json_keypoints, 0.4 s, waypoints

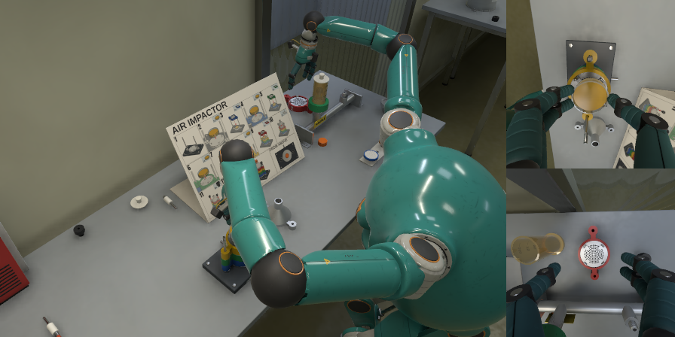R 418 -612 117, 14 -3 -99, -47 -88 -4, 88, tips 0 -53 145, 12 52 147, -12 52 147. L 470 133 133, -1 0 -100, 86 -50 0, 48, tips 0 33 145, 12 -31 146, -12 -32 147. Base. Camera 296 789 957, 15 -72 -68, -98 -21 0
{"right": {"points": [401.2, -608.3, 235.5, 443.2, -564.0, 118.9, 392.3, -659.1, 114.4], "thumb": [0.0, -53.2, 145.4], "index": [11.5, 51.9, 146.8], "middle": [-11.5, 51.8, 146.7]}, "left": {"points": [471.1, 133.4, 252.9, 499.7, 116.0, 132.8, 441.2, 150.1, 133.0], "thumb": [0.0, 33.2, 145.4], "index": [11.5, -31.4, 146.3], "middle": [-11.5, -31.7, 146.6]}, "base": [0.0, 0.0, 0.000]}

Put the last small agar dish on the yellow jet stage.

{"right": {"points": [417.5, -613.4, 191.6, 443.8, -565.4, 71.9, 392.5, -660.4, 71.3], "thumb": [0.0, -53.4, 145.4], "index": [11.5, 52.3, 146.7], "middle": [-11.5, 51.9, 146.6]}, "left": {"points": [471.1, 133.5, 252.9, 493.3, 119.8, 132.9, 447.6, 146.5, 133.0], "thumb": [0.0, 24.3, 143.6], "index": [11.5, -24.5, 144.8], "middle": [-11.5, -23.9, 144.9]}}
